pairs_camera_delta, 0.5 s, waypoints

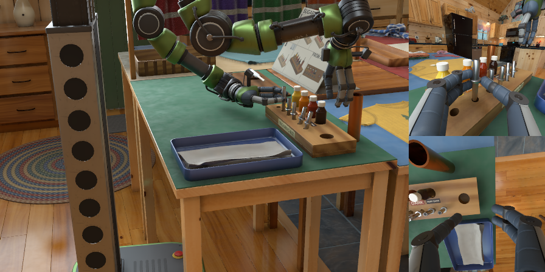R 348 -102 1404, 3 93 36, 23 34 -91, 53, tips 0 -35 145, 12 34 147, -12 34 146. L 247 -121 1694, 89 12 -43, -44 38 -81, 12, tips 0 15 144, 12 -15 146, -12 -14 147. Base. Camera 1389, -3 -93 -36

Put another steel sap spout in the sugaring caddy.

R: position x=+0 y=+0 z=+0 grip=+1 index index_x=+0 index_y=+0 index_z=+0 middle middle_x=+0 middle_y=+0 middle_z=+0 | L: position x=+0 y=+13 z=+5 rotation rx=+0.1 ry=+0.0 rz=+0.1 grip=-12 thumb thumb_x=+0 thumb_y=-9 thumb_z=-3 index index_x=+0 index_y=+7 index_z=-3 middle middle_x=+0 middle_y=+10 middle_z=-4 | base forward=+0 left=+0 turn_left=+0.0
